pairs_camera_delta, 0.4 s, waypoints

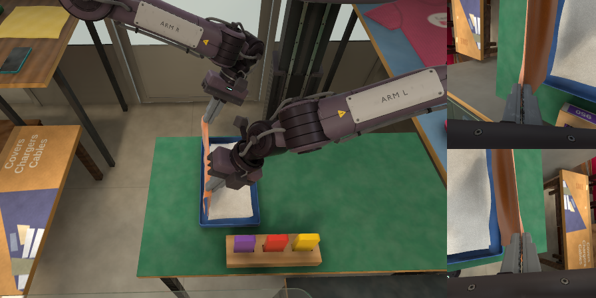R -41 -84 783, -47 77 44, -85 -26 -45, 2. L -27 87 669, -54 52 66, 84 27 47, 2. Base. Camera 1539, 0 -57 -82

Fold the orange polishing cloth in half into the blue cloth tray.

R: position x=-8 y=+0 z=+3 rotation rx=+0.6 ry=+0.8 rz=+1.9 grip=+3 | L: position x=-16 y=+0 z=+0 rotation rx=-0.4 ry=+0.1 rz=+1.8 grip=-2 | base forward=+0 left=+0 turn_left=+0.0
